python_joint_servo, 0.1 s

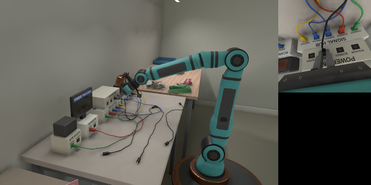R joints -23 -8 119 -7 24 9, 662 239 123, 67 23 -71, -32 95 0, 11. Camera -219 1264 602, 54 -78 -31, -81 -58 4
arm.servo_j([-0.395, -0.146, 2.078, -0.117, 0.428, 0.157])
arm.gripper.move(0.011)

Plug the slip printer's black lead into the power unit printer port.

arm.servo_j([-0.394, -0.132, 2.067, -0.116, 0.421, 0.155])
arm.gripper.move(0.000)
